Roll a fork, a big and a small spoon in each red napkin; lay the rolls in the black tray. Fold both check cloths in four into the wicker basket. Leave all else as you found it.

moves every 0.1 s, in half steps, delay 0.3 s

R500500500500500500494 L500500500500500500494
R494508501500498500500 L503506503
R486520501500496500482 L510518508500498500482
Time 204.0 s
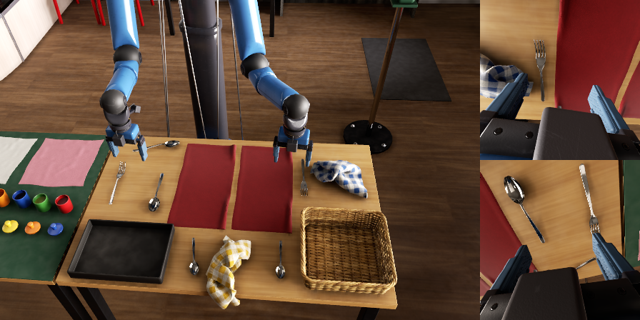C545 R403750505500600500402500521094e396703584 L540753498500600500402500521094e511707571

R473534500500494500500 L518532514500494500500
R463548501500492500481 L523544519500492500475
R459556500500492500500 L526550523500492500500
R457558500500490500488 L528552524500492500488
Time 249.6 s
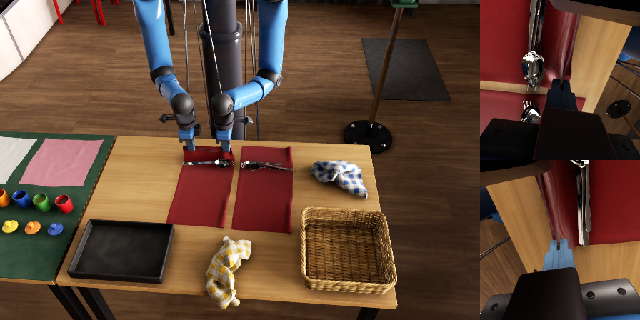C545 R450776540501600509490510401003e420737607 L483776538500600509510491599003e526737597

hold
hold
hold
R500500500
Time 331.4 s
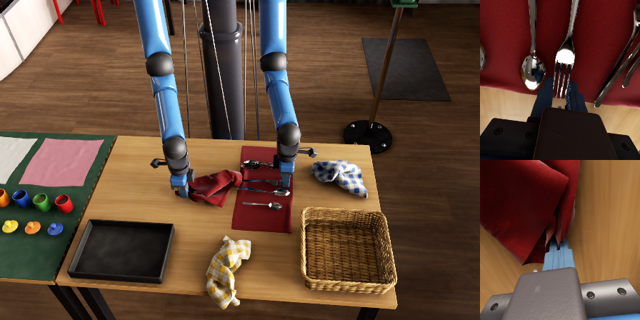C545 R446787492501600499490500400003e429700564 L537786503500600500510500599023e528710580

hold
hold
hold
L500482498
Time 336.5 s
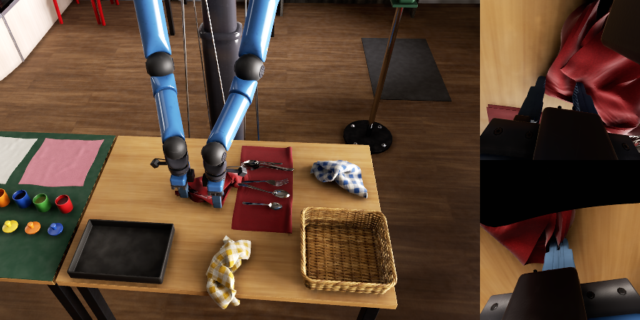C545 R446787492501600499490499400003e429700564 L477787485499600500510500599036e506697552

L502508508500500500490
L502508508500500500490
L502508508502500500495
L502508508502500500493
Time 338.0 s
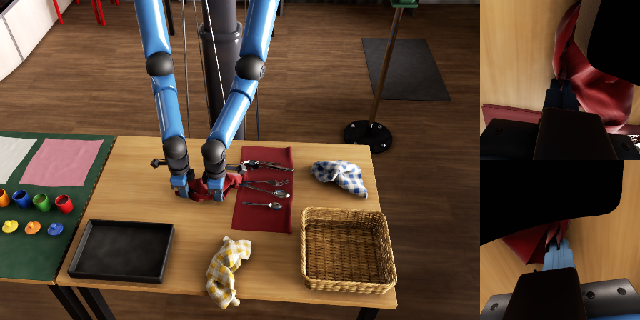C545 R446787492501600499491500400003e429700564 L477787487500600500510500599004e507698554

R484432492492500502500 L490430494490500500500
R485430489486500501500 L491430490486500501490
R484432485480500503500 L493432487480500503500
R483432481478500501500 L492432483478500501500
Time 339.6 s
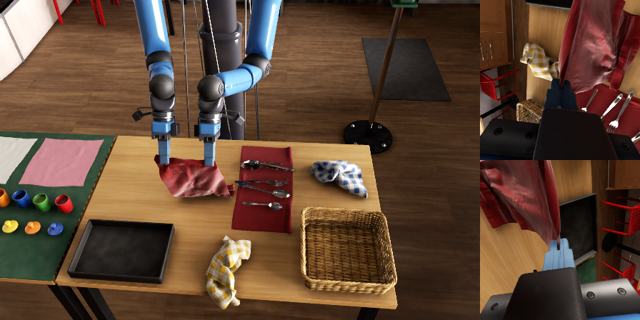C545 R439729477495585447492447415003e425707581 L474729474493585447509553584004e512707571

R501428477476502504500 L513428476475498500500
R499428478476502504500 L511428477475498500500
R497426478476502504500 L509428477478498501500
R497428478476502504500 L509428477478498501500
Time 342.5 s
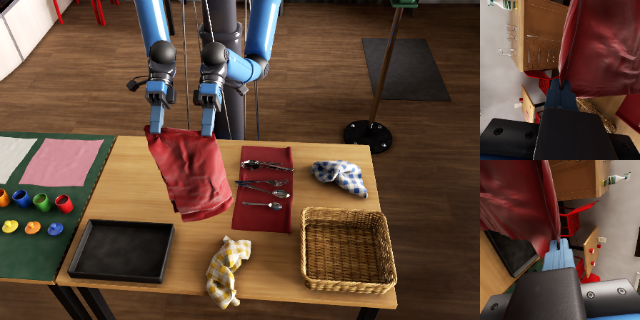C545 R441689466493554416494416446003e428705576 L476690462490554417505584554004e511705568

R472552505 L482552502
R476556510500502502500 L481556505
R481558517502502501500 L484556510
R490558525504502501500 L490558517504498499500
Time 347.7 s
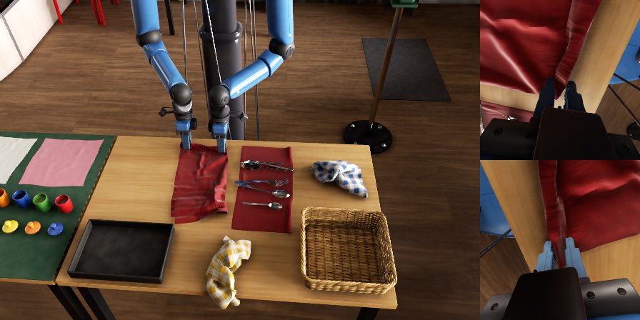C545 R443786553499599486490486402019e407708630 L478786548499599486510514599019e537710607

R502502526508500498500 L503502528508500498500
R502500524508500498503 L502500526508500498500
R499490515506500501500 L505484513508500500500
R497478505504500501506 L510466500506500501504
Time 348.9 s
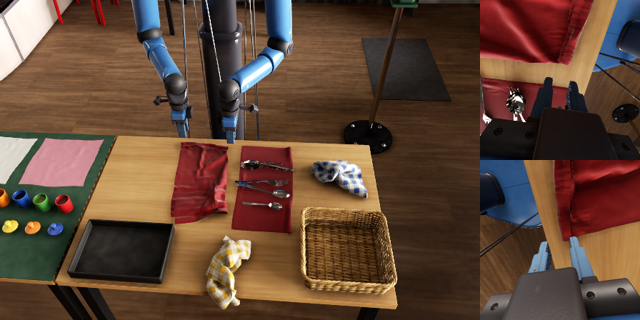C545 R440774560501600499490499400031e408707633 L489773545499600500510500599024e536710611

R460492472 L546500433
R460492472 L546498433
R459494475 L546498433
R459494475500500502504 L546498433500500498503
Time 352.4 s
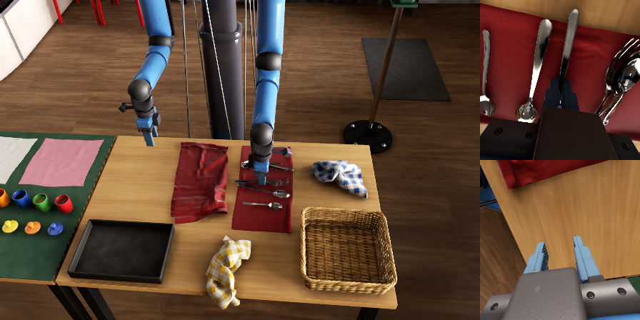C545 R413768544500600499490499400041e420710624 L515786505500600500510500599007e524710582

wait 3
L500480502
L499460502
L487446505
L470438511
L447458519
L430484525500498500500
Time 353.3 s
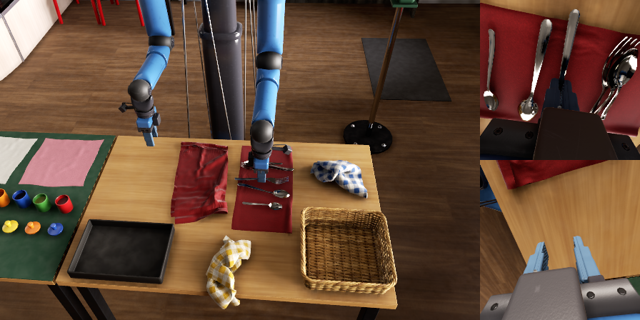C545 R413768544500600499490499400041e420710624 L515782505500600500510500599006e525710583

L423496529
L421498529
L421500529
L421500529500498502500
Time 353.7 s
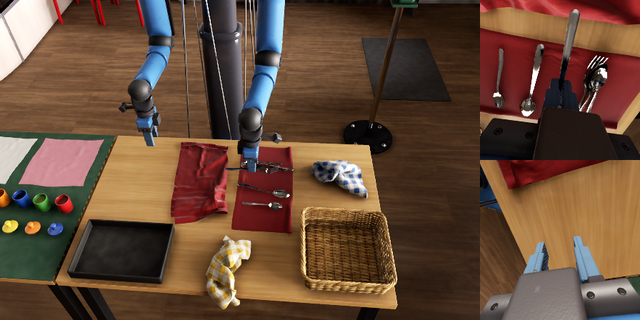C545 R413768544500600499490499400041e420710624 L502773510501600500509500600006e523711587

L421500529
L421500529
L421500529
L423500529500498502500
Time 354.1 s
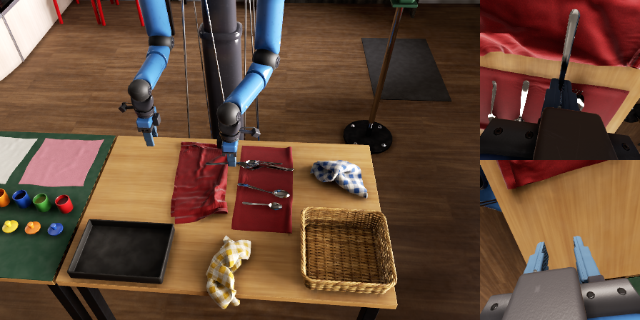C545 R413768544500600499490499400041e420710624 L487773516500600500509500600006e522711588

L427510528
L434524524
L459540516
L483550506
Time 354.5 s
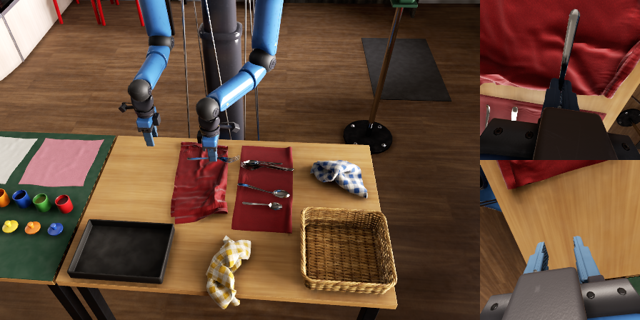C545 R413768544500600499490499400041e420710624 L467774524500600500508500600006e517710586

L496542501
L502528500
L502514500
hold
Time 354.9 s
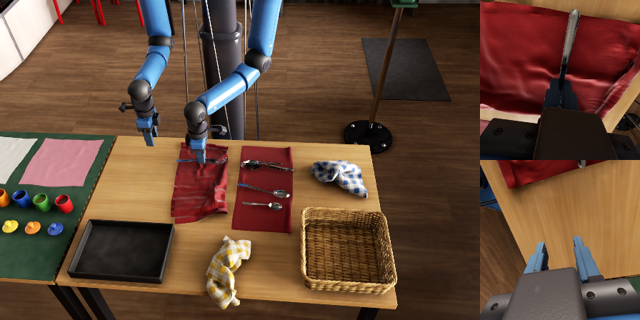C545 R413768544500600499490499400041e420710624 L460782527500600500508500600006e514710584

hold
L500498502500500500514
hold
hold
hold
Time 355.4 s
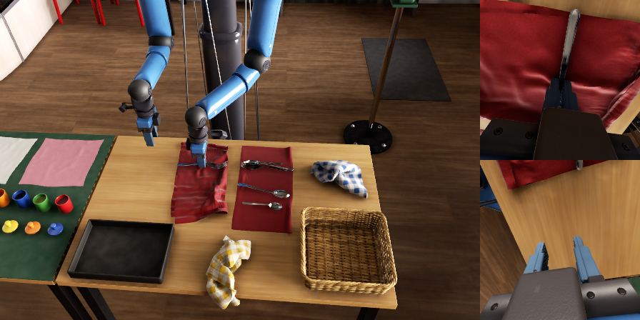C545 R413768544500600499490499400041e420710624 L460786527499600500508500600006e513710584

hold
hold
hold
hold
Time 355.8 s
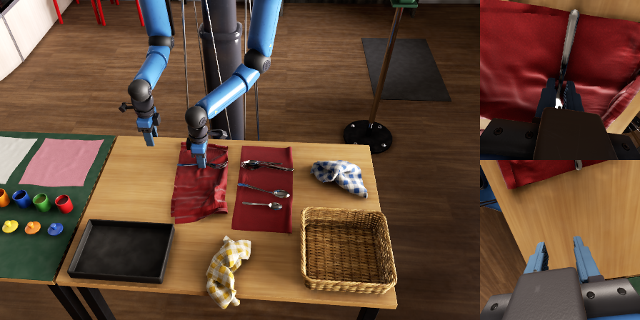C545 R413768544500600499490499400041e420710624 L460786527499600500508500600021e514710584

L500482498
L501462496500500500504
L512446491
L527440483
L549458474502504500500
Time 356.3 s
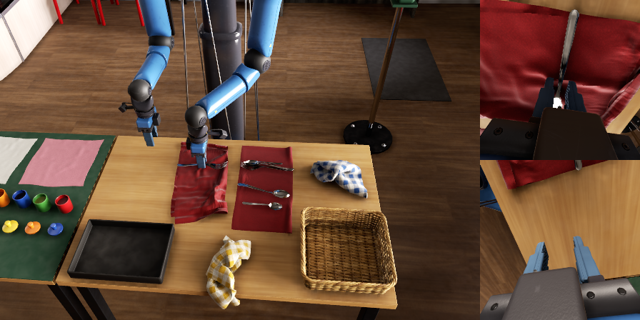C545 R413768544500600499490499400041e420710624 L460784527499600500508500600020e514710584

L565484464500506500500
L573496460500506498500
L575500461500506498500
L575500461500506500500
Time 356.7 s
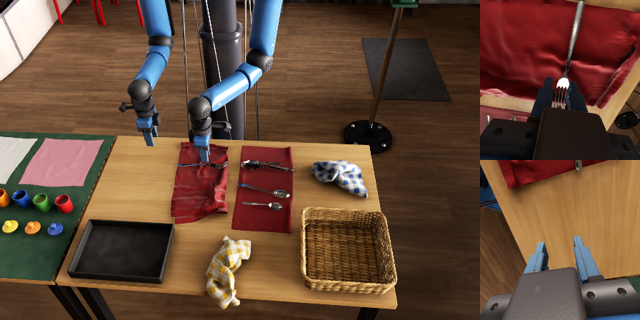C545 R413768544500600499490499400041e420710624 L468773522499600500509500600024e517710585

L575500461500506500500
L575500461500506498500
L575500461500506498500
L573500460500506498500
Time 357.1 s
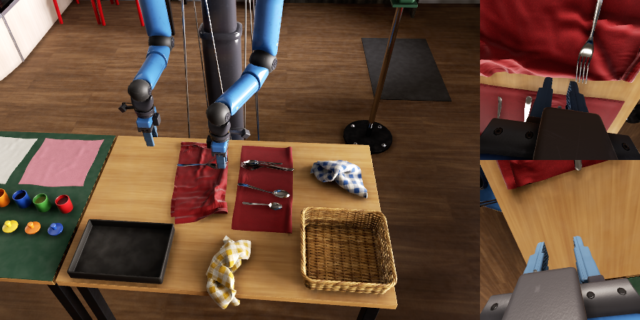C545 R413768544500600499490499400041e420710624 L484773513499600501514500599024e520710584

L573500460500506498500
L575500459498506500500
L572502464498506500500
L558510469500504498500
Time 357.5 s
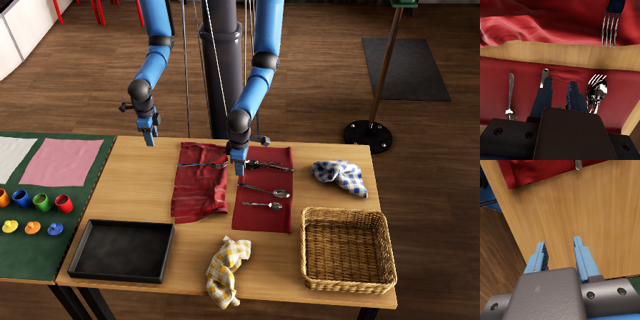C545 R413768544500600499490499400041e420710624 L499773505500600501518499598024e521710581

L544522477
L522526489500502500500
L506524499
L500512500
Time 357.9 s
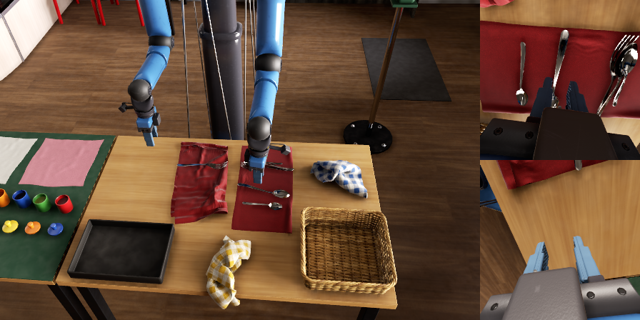C545 R413768544500600499490499400041e420710624 L515775496500600501522500597024e524708574

hold
hold
hold
L500506500
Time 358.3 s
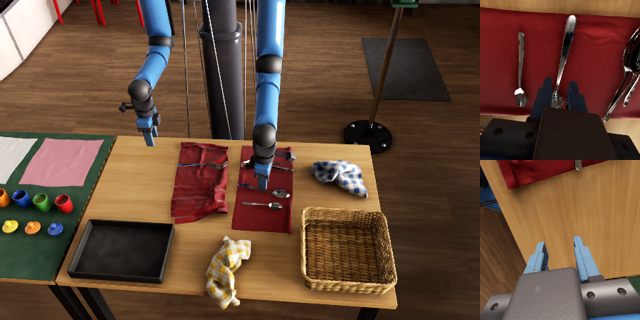C545 R413768544500600499490499400041e420710624 L517779495499600500523500597024e524708573

L500514500
L500520498
L500524498
L500524498
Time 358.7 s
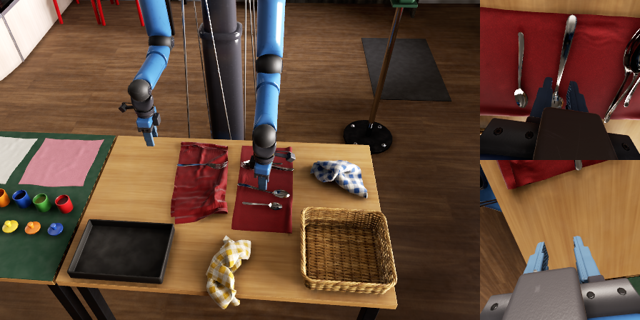C545 R413768544500600499490499400041e420710624 L517780495499600500523500597024e524708573

L500520500
L500514500
L500510500
hold
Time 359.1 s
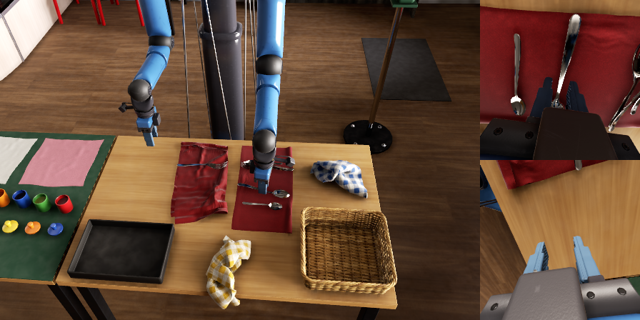C545 R413768544500600499490499400041e420710624 L517785494499600500523500597024e524708572

hold
L500498500500500498476
hold
hold
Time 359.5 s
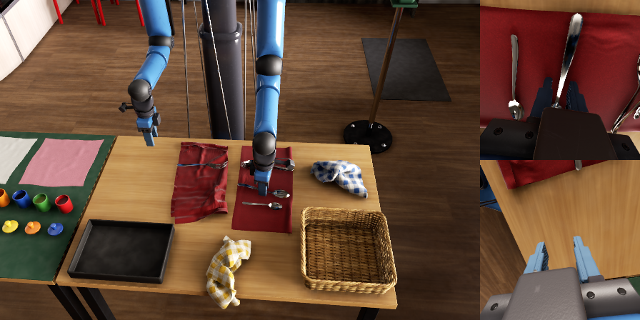C545 R413768544500600499490499400041e420710624 L517787494499600500523500597024e524708571

L500500500
hold
hold
hold
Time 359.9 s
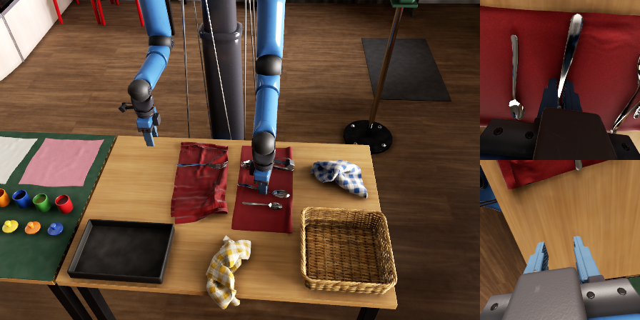C545 R413768544500600499490499400041e420710624 L516787494500600500523500597007e524708571

hold
L500480500
L498460500
L487442507500498500500
L473434517
L451454528500496500500
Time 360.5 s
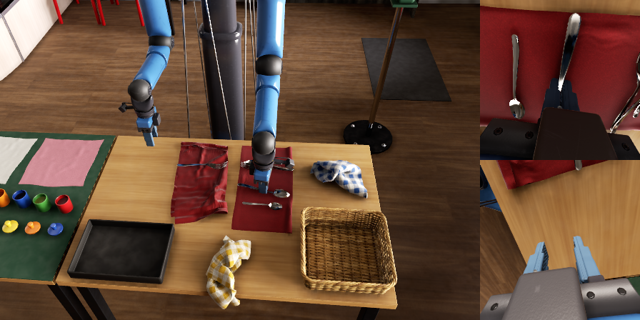C545 R413769544500600499490499400041e420710624 L516784494500600500523500597007e524708572

L431482537500494502500
L422496541500494502500
L422500541500494500500
L423500541500494500500
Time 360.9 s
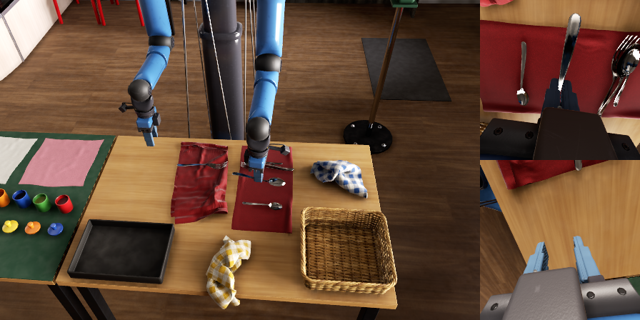C545 R413768544500600499490499400041e420710624 L508773499500600500520500598007e522709578

L422500541500494502500
L422500543502494501500
L424498543502494501500
L423498541500494500500
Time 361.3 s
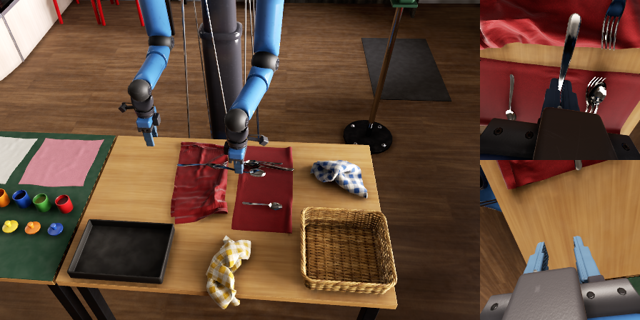C545 R413768544500600499490499400041e420710624 L491773509500600499516500599007e520710584

L422500541500494500500
L422504541500494502500
L427508540500494502500
L449524529
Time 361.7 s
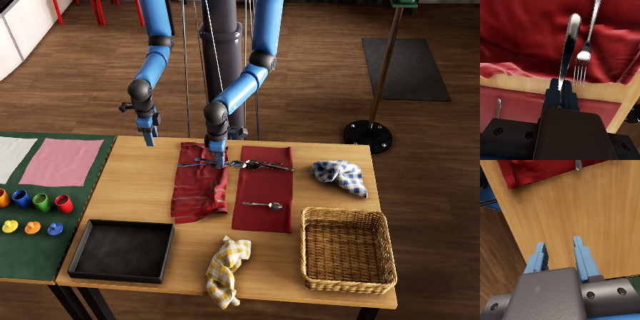C545 R413768544500600499490499400041e420710624 L476772517500600500512500599007e518710585

L471540515500498502500
L487540505
L498528500500500500500
L502514500
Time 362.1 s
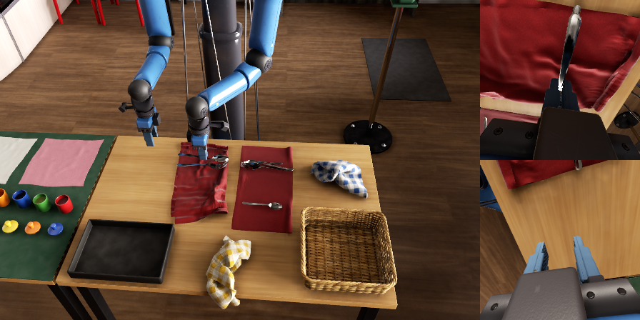C545 R413768544500600499490499400041e420710624 L461775526500600500508500600007e515710585

hold
hold
hold
hold
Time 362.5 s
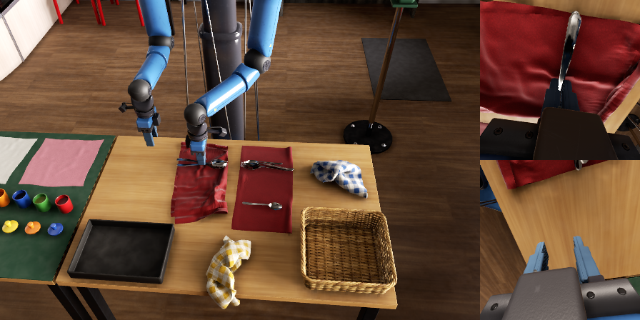C545 R413768544500600499490499400041e420710624 L460782527500600500507500600007e514710584

L500500500500500500510
L500500500500500500508
hold
hold
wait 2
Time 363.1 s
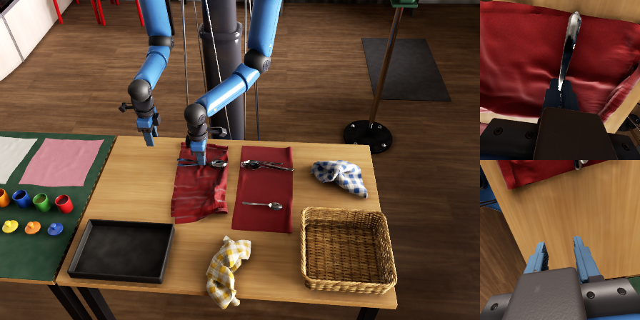C545 R413768544500600499490499400041e420710624 L460782527500600500507500600007e514710584

hold
hold
hold
hold
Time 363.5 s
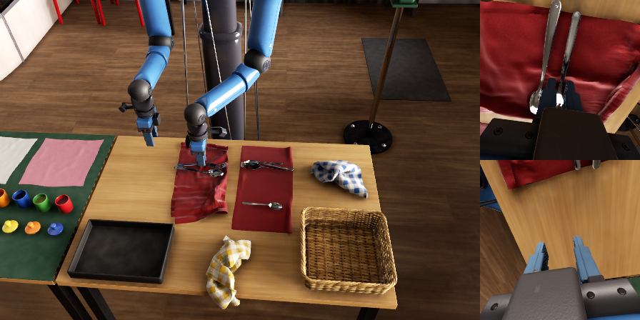C545 R413768544500600499490499400041e420710624 L460782527500600500507500600015e514710584

L500482500500500500508
L503462497500500500510
L519454485
L538456470500502500500
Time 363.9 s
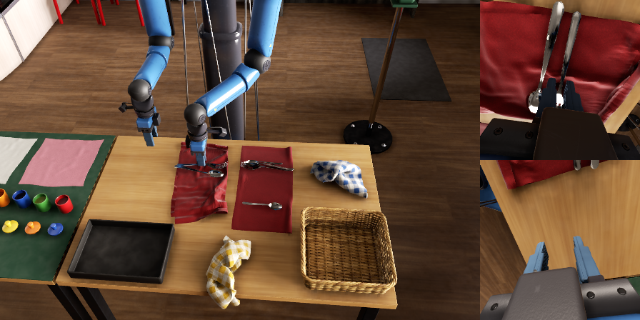C545 R413768544500600499490499400041e420710624 L460782527500600500507500600015e514710584

L555472454500504500500
L565492443500504500500
L568500440500504500500
L570500442500506498500
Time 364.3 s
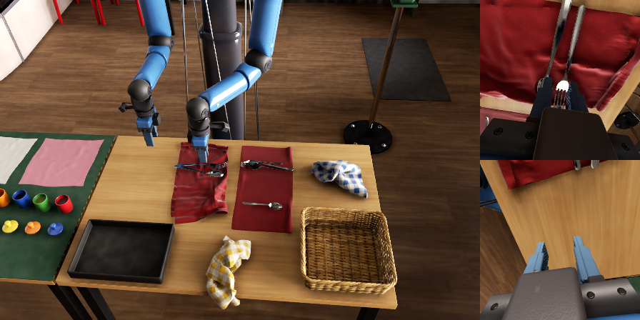C545 R413768544500600499490499400041e420710624 L464773523500600500508500600025e515710584

L568500442500506498500
L568500440500504500500
L570500442500504500500
L568498442498504499500
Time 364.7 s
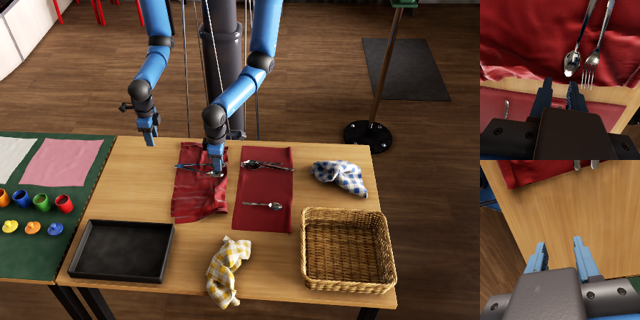C545 R413768544500600499490499400041e420710624 L480772508500600500512500599025e517709578

L568498442498504499500
L568500442500504498500
L568500440500504500500
L566502443500506500500
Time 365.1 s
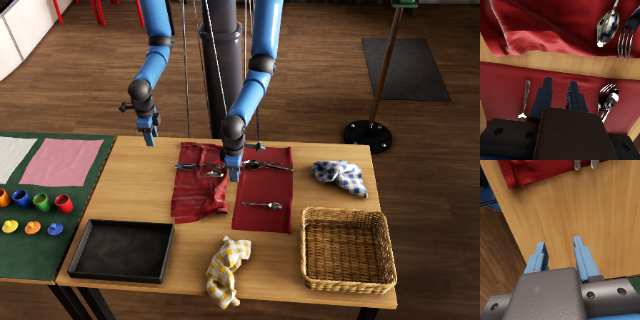C545 R413768544500600499490499400041e420710624 L496772495499600500516500599025e519707570

L555514454
L539524466500502498500
L519528483
L505524497
